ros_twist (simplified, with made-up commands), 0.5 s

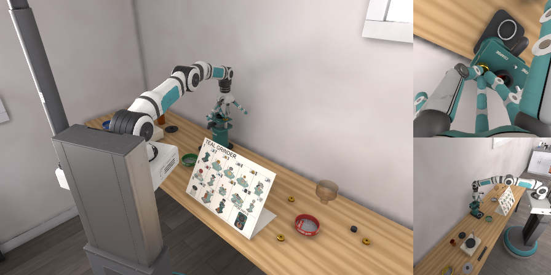R 803 -65 241, 0 0 -100, 79 62 0, 6, tips 0 -11 147, 112 -37 129, 7 8 147, -7 8 147, -113 -37 129. Base. Camera -613 -573 983, 79 35 -51, 39 -92 -4

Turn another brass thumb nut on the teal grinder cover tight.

twist: {linear: {x: -0.002, y: -0.001, z: -0.006}, angular: {x: 0.01, y: 0.00, z: -1.68}}
gripper: {position: 0.007}
thumb: {thumb_x: 0.000, thumb_y: 0.000, thumb_z: 0.000}
index: {index_x: 0.000, index_y: 0.000, index_z: 0.000}
middle: {middle_x: -0.001, middle_y: 0.002, middle_z: -0.001}
ring: {ring_x: 0.000, ring_y: 0.000, ring_z: 0.000}
little: {little_x: 0.000, little_y: 0.000, little_z: 0.000}
cmd_vel: {linear: {x: 0.000, y: 0.000}, angular: {z: 0.000}}
